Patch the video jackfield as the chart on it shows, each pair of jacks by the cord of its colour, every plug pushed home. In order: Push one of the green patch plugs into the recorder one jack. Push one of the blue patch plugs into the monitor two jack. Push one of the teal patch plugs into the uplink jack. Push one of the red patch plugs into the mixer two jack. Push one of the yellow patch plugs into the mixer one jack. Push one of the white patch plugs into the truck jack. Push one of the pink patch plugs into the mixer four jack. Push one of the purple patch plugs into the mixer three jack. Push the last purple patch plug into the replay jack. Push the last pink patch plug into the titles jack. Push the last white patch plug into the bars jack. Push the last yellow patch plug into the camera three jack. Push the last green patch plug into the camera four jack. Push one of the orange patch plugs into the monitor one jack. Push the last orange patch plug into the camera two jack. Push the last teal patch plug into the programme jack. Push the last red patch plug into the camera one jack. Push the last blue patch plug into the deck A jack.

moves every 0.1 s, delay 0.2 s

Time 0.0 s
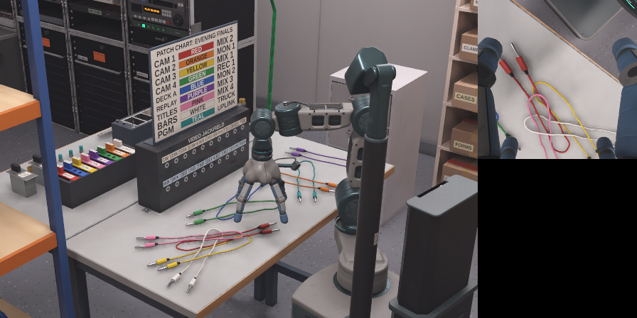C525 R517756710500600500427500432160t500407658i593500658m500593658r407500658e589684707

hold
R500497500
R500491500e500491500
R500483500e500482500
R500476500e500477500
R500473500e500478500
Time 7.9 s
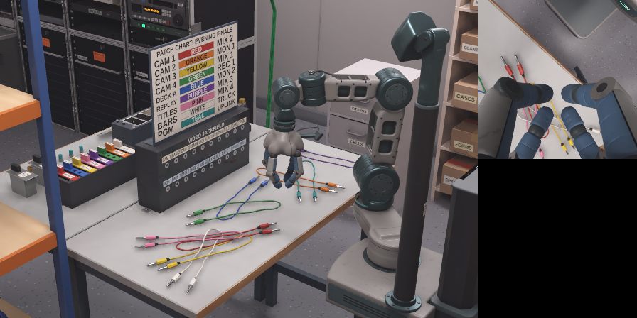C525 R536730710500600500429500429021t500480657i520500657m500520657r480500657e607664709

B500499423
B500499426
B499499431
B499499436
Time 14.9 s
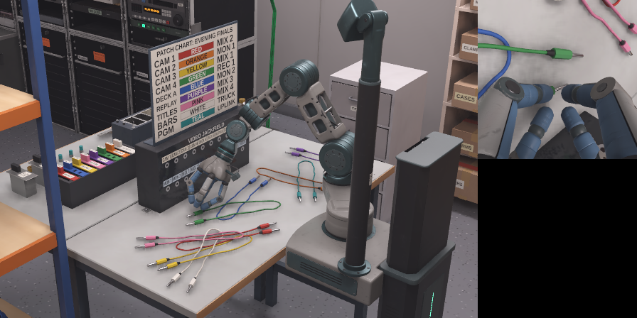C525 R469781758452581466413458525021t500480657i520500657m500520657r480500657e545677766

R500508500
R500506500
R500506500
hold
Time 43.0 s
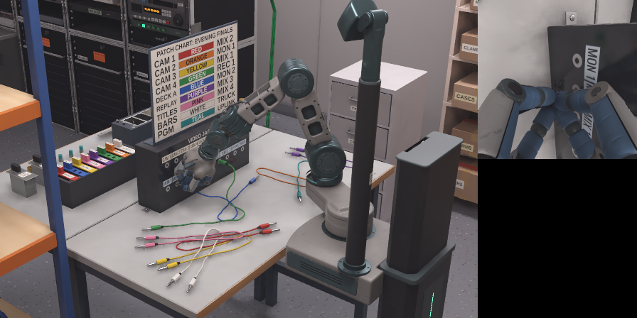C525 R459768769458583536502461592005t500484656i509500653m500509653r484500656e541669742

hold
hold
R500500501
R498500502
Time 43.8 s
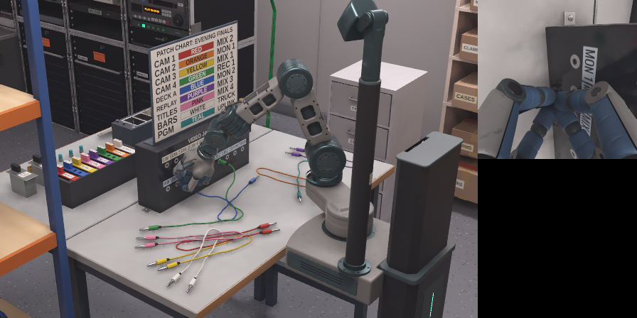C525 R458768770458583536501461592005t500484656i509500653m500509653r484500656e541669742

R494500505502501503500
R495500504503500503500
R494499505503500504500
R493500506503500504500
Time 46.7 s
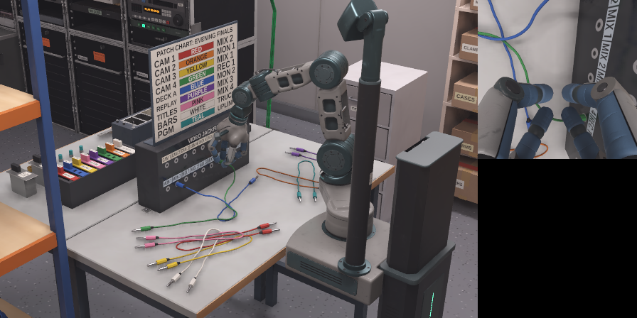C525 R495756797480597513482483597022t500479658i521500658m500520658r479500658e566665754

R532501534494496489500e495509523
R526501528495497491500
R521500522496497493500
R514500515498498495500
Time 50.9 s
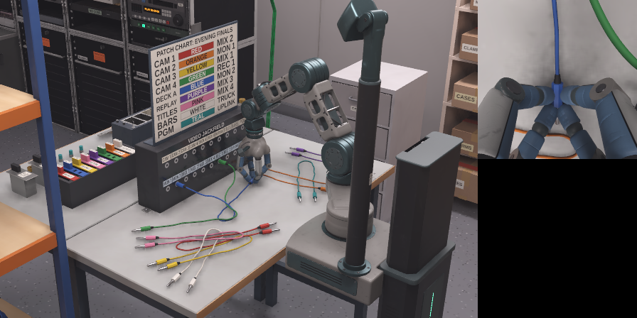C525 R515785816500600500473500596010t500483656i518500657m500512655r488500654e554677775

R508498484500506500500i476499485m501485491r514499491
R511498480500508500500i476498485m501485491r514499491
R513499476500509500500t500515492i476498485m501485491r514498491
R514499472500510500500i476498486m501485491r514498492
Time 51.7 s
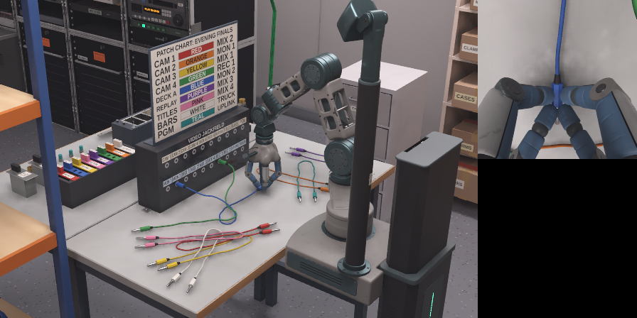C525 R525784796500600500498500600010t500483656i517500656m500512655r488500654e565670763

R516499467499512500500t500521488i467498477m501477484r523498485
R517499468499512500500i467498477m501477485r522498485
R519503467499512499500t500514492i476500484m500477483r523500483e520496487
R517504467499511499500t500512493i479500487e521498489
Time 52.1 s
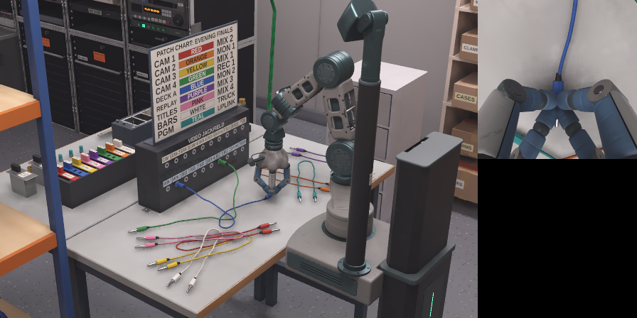C525 R532783782499600501516500599001t500490652i508500650m500511654r490500654e573666755

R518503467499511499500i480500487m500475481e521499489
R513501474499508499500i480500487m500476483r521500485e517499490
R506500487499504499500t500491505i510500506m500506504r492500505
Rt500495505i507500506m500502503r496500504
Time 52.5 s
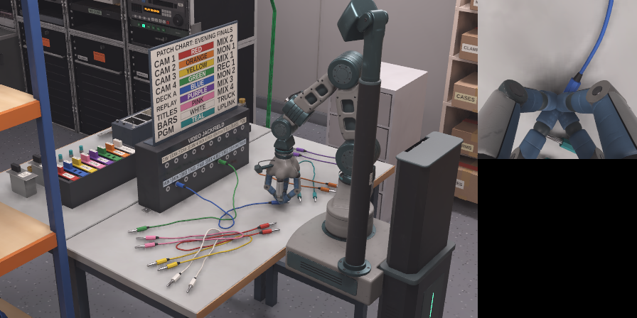C525 R538784771500600500529500596001t500490652i508500651m500510654r492500653e581665750

Ri505500505m500500502r497500504
R500500500500500500500t500501502i501500503m500497501r501500502
Rt500504500i497500501m500496500r503500501
R501500497500501500500t500505500i496500500m500495500r505500500
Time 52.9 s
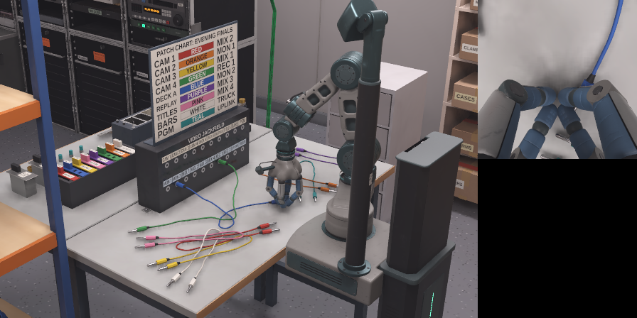C525 R539784770500600500530500596008t500485658i514500657m500512658r488500658e582665750

R506500488500505500500t500505500i495500500m500494500r506500500
R511501480500508500500t500505500i494500500r506500499
R511501479500507500500t500506500
R508501484500505500500t500505498i493500497m500491496r509500496
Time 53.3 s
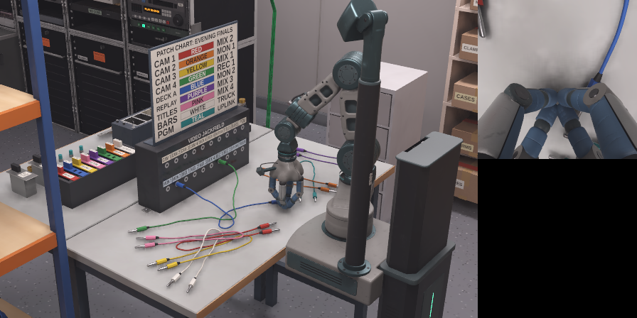C525 R541785765500600500536500593004t500488659i512500659m500511660r489500659e584665748

R505502491500503500500t500506497i492500496m500489495r511500495
R503503495499502500500t500507496i491500495
R501503498m500490495e502503498
R500502500t500506497i492500496m500491495r509500495
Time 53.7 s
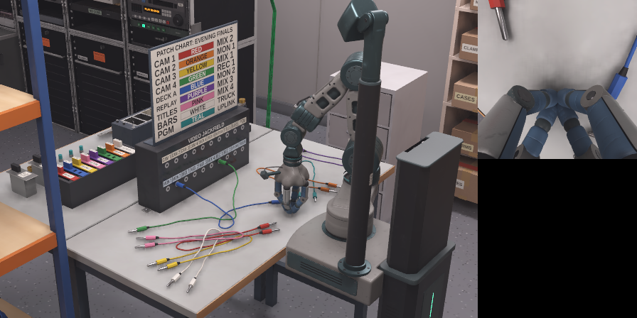C525 R543786761500600500541500591002t500489659i511500659m500510660r490500660e587665747

R500502500t500500498i498500498m500498497r502500497
Rt500491499i507500499m500508498r492500498
Rt500488498i513500498m500514498r486500498
Rt500488500i512500499m500514499r487500499
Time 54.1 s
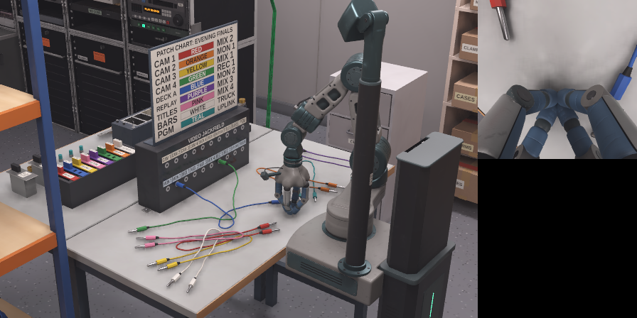C525 R543786760501600500541500591005t500487658i512500658m500512658r488500658e587665746

Ri510500500m500510500
Ri504500500m500504500
Rt500499500
Rr501500500
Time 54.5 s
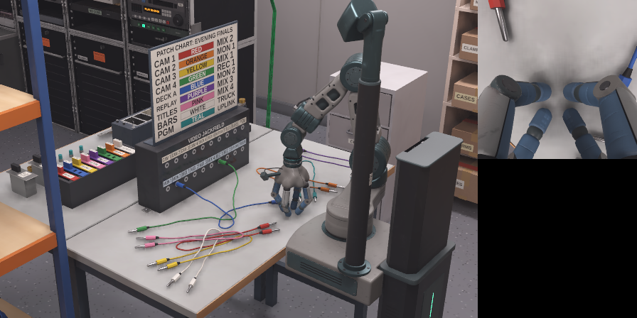C525 R543786761500600500541500591029t500476657i524500657m500524657r476500657e587666746

Rr501500500
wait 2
R500494500501499500500
R500487500501497500500
R501479500500494501500
R501474502500491501500t500504500i496500500m500496500r503500500
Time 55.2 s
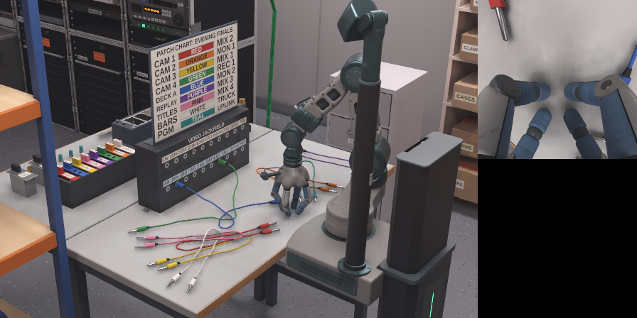C525 R543784761500600500540500592029t500476657i524500657m500524657r476500657e590665745

R501471505501486500500t500505498i493500497m500493497r507500497
R501471508502480500500t500503500i497500500m500497500r503500500
R502471511502475501500t500505498i492500497m500492497r509500497
R503472514502472501500t500500501i501500501m500501501r499500501
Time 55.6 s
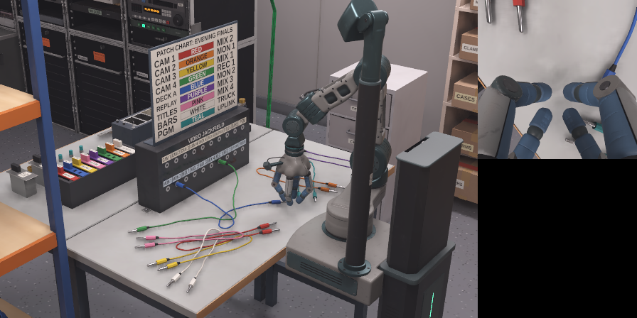C525 R544773762499600501524499597022t500479657i520500656m500520656r480500656e600664742

R503476515502471502500t500504499i495500498m500494498r506500498
R503481515502470502500t500498501i503500502m500503502r496500502
R503485515502469502500
R503489516502468502500
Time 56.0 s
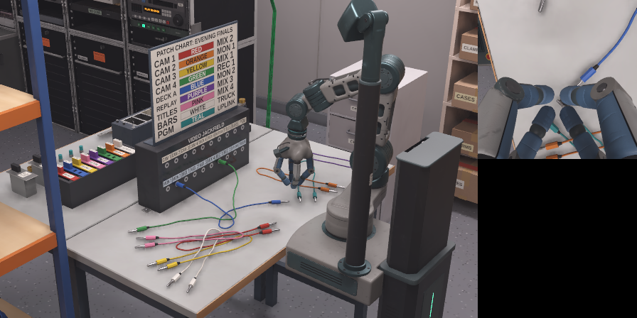C525 R545761769494600503477496597015t500482656i517500655m500517656r484500656e607664738

R503492516501467502500
R503494516501468503500
R503496517500468503500
R503498517500468503500
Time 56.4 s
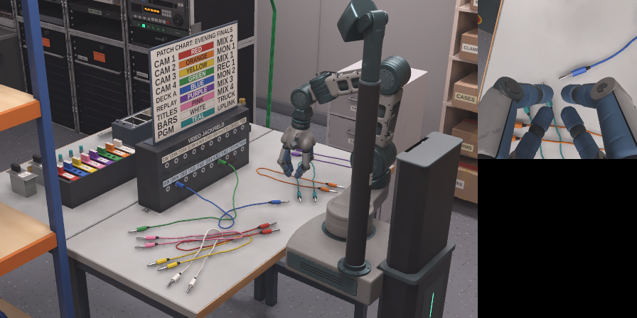C525 R546757775489599501436493576021t500480657i520500657m500520657r480500657e608664737

R503500517500467503500
R503500516500467503500
R504500516499468503500
R503500517498468502500e492504520
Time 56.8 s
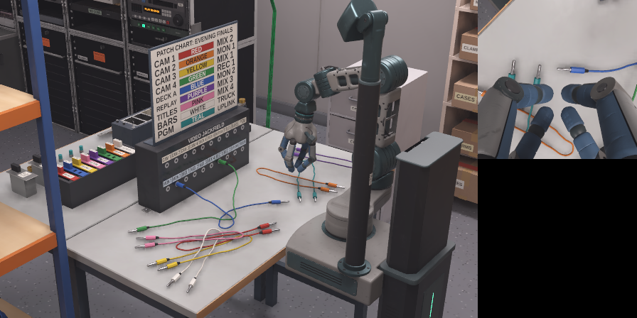C525 R547757782486599494408489538021t500480657i520500657m500520657r480500658e604664740

R503501517498468502500
R503501516498468502500
R502500517498468502500
R502500516498468502500
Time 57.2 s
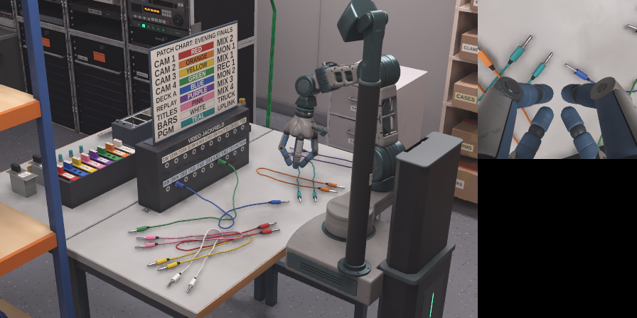C525 R549757789488598484401486492021t500480657i520500657m500520657r480500658e599666749

R503500515498470502500
R502501514498473501500
R501501511498478500500
R500500508498483500500
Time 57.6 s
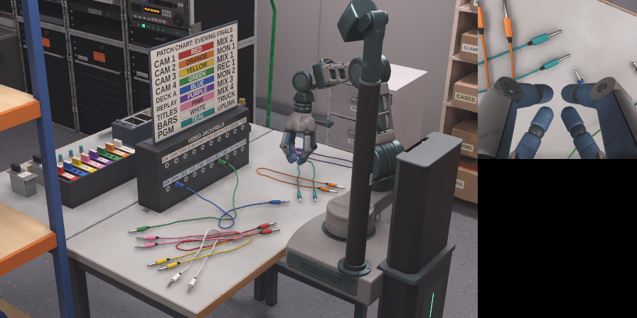C525 R550757795494597477415483451021t500480657i520500657m500520657r480500658e595669758

R501500506499488500500
R500500504500492500500
R500500502500496500500
hold
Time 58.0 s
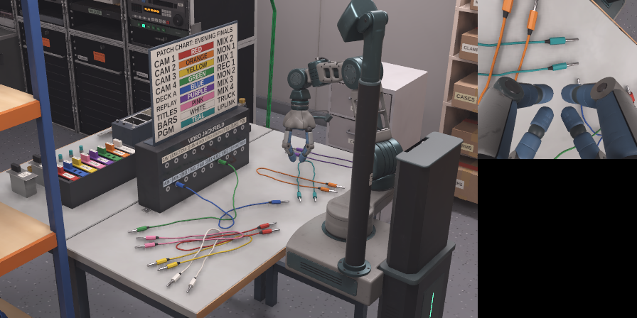C525 R551757798499597474425482436021t500480657i520500657m500520657r480500658e592671763

hold
hold
R500503498498500500500
R500507496496499500500
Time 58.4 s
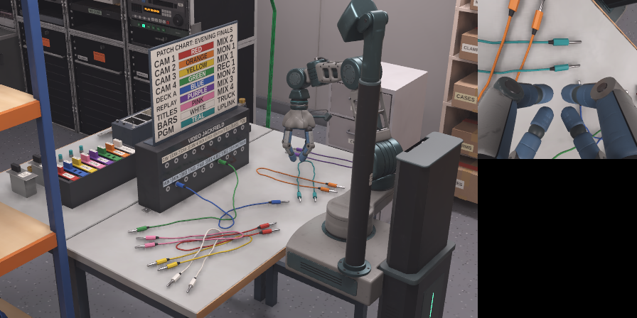C525 R550757798499597474427482434021t500480657i520500657m500520657r480500658e592671763

R501512495493499500500
R502516493491499500500
R502521491488499500500
R502524489486499501500
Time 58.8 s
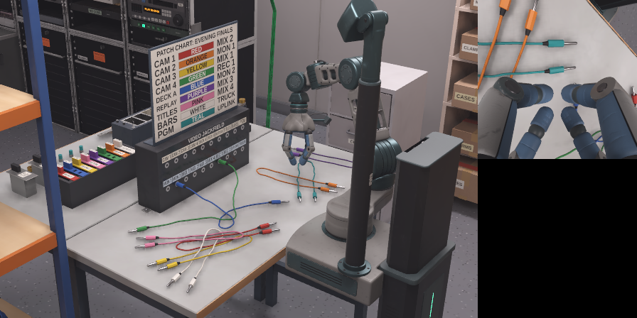C525 R551761796500594465428476435021t500480657i520500657m500520657r480500658e590673768

R502527488486499501500
R502527488486499500500
R501526491489499500500
R501525495493499500500
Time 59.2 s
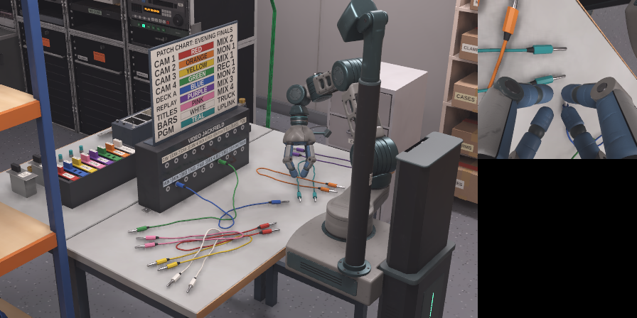C525 R552773790500584445429461441021t500480657i520500657m500520657r480500658e585679779

R501520497
R501516498499500500500
R500512500
R500510501
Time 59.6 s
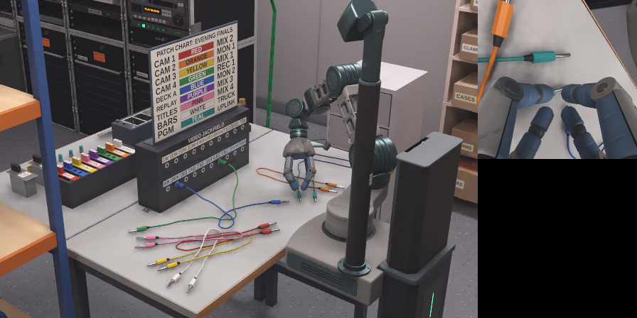C525 R552782788500581441430458443021t500480657i520500657m500520657r480500658e583685785

R500507500
R500505499
hold
hold
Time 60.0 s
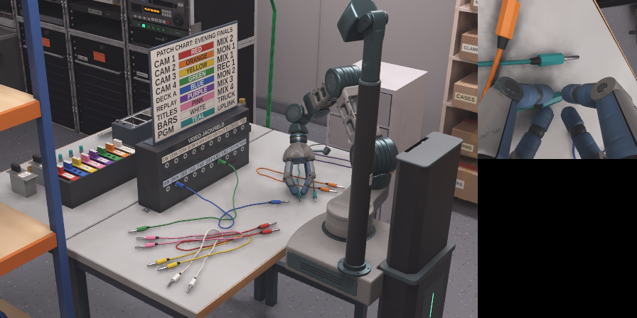C525 R552784788500581441430458443021t500480657i520500657m500520657r480500657e583686786

R500501500t500499500i495500500m500495500
hold
Ri498500500m500498500
Rt500508497i489500494m500489494r513500494
Rt500516492i478500485m500478485r525500486
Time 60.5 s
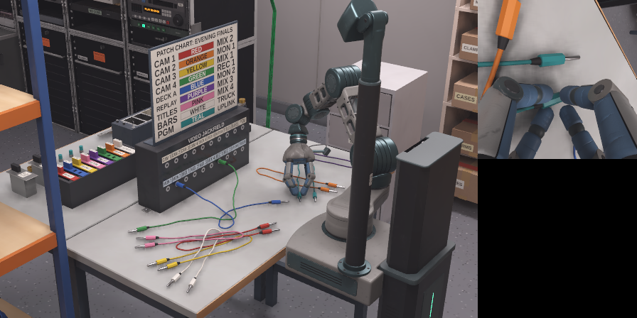C525 R552784789500581441430458442017t500480657i516500657m500516657r480500657e583686786

Rt500522487i470500478m500470478r533500478
Ri476500482m500476482r531500479
Rr531500479
Rt500518490i478500484r528500481
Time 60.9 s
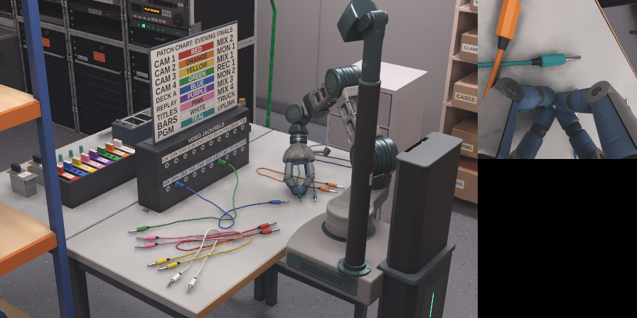C525 R552784789500581441429459442005t500485654i509500652m500509653r486500655e583686786

hold
hold
hold
R500497500
R500493500
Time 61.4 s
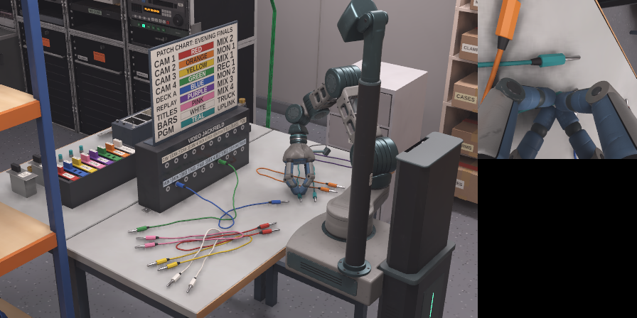C525 R552784789500581441429459442005t500484655i509500652m500509653r486500655e583686786

R500485500t500513493i484500490m500484490r522500487
R500477500500501500500t500508497i492500496m500492496r514500493
R499469500500505500500t500506498i494500497m500494497r511500494
R498464502500510500500t500508496i490500494m500490494r515500491
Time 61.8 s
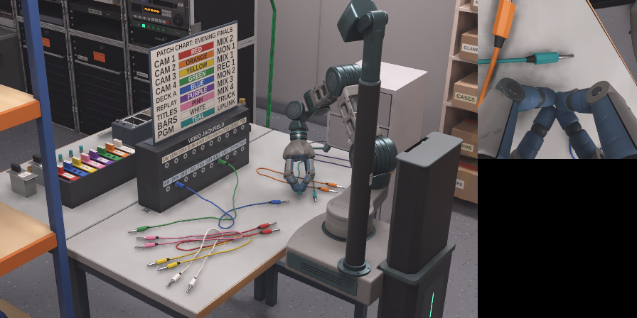C525 R552777789499581442429459443006t500484655i510500653m500510653r486500655e584683784

R495467506500517500500t500511494i487500492m500486492r518500489
R491473510500524500500t500513492i483500489m500483489r521500486
R488480512499528500500t500515491i481500487m500480486r524500484
R488485513499530500500t500517490i478500484m500478484r527500481
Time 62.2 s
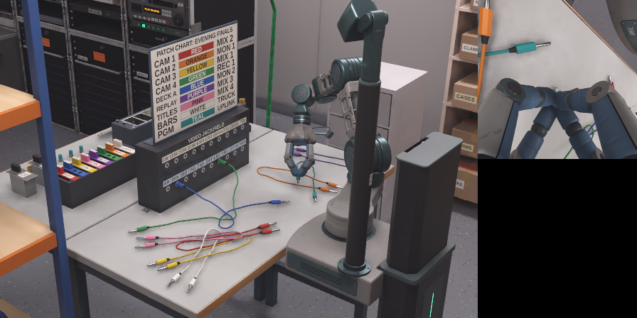C525 R549765791487582444418460460006t500484655i509500653m500509653r486500655e587676780

R487489514500530500500t500518489i477500483m500477483r529500480e512494491
R487492514500530500500
R487495513500531501500
R486497514501531500500
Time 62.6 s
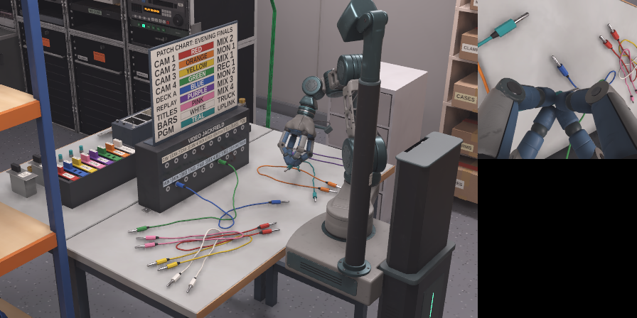C525 R543760797465582455408460499005t500484655i509500653m500509653r486500655e591673776

R486497514501531500500
R486498514501531500500
R486499513501531500500
R485500513501531499500
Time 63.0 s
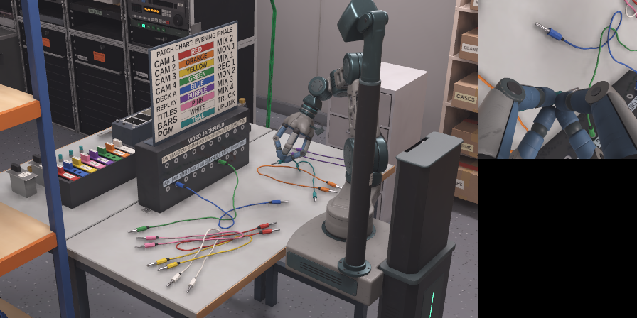C525 R536759804447582479420460544005t500484655i509500653m500509653r486500655e593669768

R485500513501531499500
R485500513500530499500
R485500513500530500500
R484501513501531500500
